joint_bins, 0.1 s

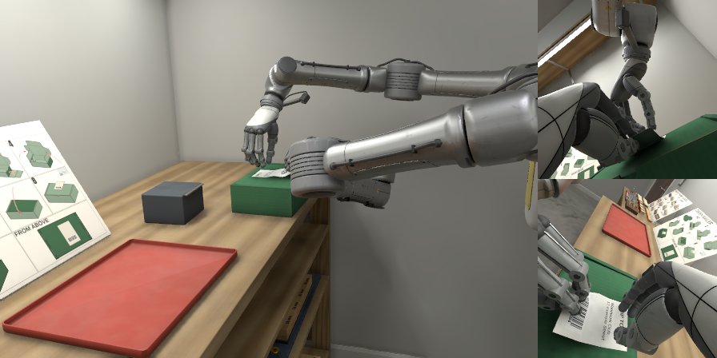R joints 86 33 -64 59 114 -72 -49, 763 -43 961, 0 1 -100, 2 100 1, 22, tips 15 31 134, 24 69 135, 7 70 136, -11 70 131. L joints 75 14 -95 92 -14 -116 115, 686 -58 952, 83 23 -50, -46 -23 -86, 0, tips 17 -43 133, 25 -54 135, 6 -56 135, -11 -50 129. Torso joints 635. Base. Camera 87 921 1226, 55 -79 -26, -83 -56 -4

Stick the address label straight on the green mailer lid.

126 127 128 128 127 129 127 53 128 128 128 128 128 128 128 128 128 128 128 128 128 128 128 128 128 128 128 0 128 128 128 128 128 128 128 128 128 128 128 128 128 128 128 128
